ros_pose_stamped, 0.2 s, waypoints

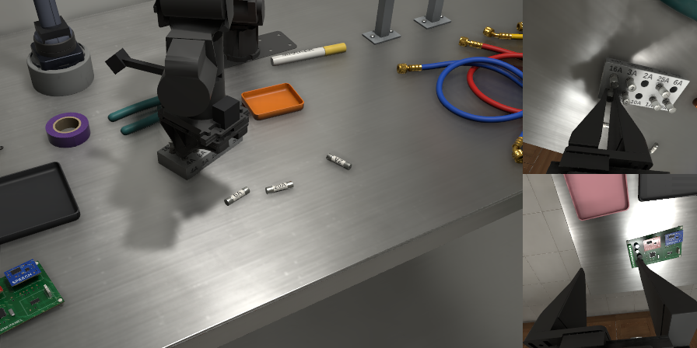R 397 -296 119, -4 1 -100, -6 100 2, 75. L 304 84 39, 0 1 -100, -38 92 1, 9. Camera 966 -165 610, -65 37 -66, 48 88 1
right_pose: {position: {x: 0.3968, y: -0.2964, z: 0.1186}, orientation: {x: 0.032, y: -0.999, z: -0.008, w: 0.019}}
right_gripper: {position: 0.0750}
left_pose: {position: {x: 0.3042, y: 0.0839, z: 0.0392}, orientation: {x: -0.196, y: 0.981, z: 0.003, w: 0.001}}
left_gripper: {position: 0.0088}

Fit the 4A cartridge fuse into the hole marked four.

right_pose: {position: {x: 0.3968, y: -0.2963, z: 0.1186}, orientation: {x: 0.032, y: -0.999, z: -0.008, w: 0.019}}
left_gripper: {position: 0.0188}
